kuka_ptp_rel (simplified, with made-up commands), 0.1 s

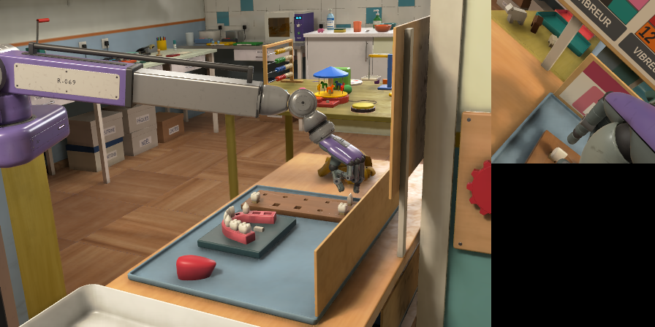R joints 1 82 279 -17 -48 29, 910 -40 65, 0 0 -100, 93 -38 0, 7, tips 15 29 122, 15 66 123, 6 37 87, -9 31 78, -18 33 70. Torso joints 676. Base. Camera 786 -1348 539, -9 95 -30, 100 8 -5

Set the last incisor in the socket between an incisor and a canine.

PTP_REL {A1 0.01, A2 -0.47, A3 1.0, A4 -0.13, A5 0.46, A6 0.19}
GRIP(0.0)
SET_thumb({thumb_x 0.5, thumb_y 1.5, thumb_z 0.0})
SET_index({index_x 0.5, index_y -1.5, index_z -0.5})
